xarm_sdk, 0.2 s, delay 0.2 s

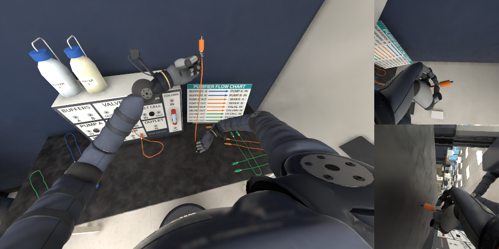R 458 -221 41, 37 75 -56, -84 52 15, 7, tips 17 31 106, 18 64 107, 7 43 74, -10 40 66, -21 39 60. L 484 -239 596, -33 -80 50, -75 54 38, 0, tips 17 -36 107, 19 -52 108, 6 -45 64, -10 -42 57, -22 -42 52. Base. Head -22 52. Camera 120 -29 763, 57 -24 -78, -38 -92 0
right.set_servo_cartesian([458.2, -220.9, 41.4, 165.2, 54.9, -134.0])
right.set_gripper_position(62)
right.move_thumb(17.2, 31.4, 106.2)
right.move_index(17.7, 63.6, 107.4)
right.move_middle(6.6, 43.3, 73.7)
right.move_ring(-9.9, 39.9, 66.3)
right.move_little(-21.5, 39.2, 59.9)
left.set_servo_cartesian([483.5, -239.4, 596.4, 37.3, -51.4, 23.4])
left.set_gripper_position(0)
left.move_thumb(16.9, -35.9, 106.5)
left.move_index(19.5, -52.0, 108.2)
left.move_middle(6.4, -45.0, 64.3)
left.move_ring(-10.2, -42.3, 56.9)
left.move_little(-21.7, -41.6, 51.8)
base.move(0.0, 0.0, 0.0)
head.move(-22.5, 51.5)

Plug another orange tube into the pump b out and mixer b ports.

right.set_servo_cartesian([459.3, -218.9, 41.3, 165.2, 54.8, -134.0])
right.set_gripper_position(15)
right.move_thumb(17.2, 34.0, 106.2)
right.move_index(17.9, 56.6, 107.6)
right.move_middle(6.6, 43.3, 73.8)
right.move_ring(-9.9, 39.8, 66.2)
right.move_little(-21.3, 39.2, 60.1)
left.set_servo_cartesian([483.6, -239.3, 596.5, 37.3, -51.4, 23.4])
left.move_thumb(17.5, -40.3, 104.4)
left.move_index(20.1, -47.7, 105.7)
left.move_middle(6.4, -45.0, 64.4)
left.move_ring(-10.3, -42.3, 56.8)
left.move_little(-21.3, -41.7, 52.0)
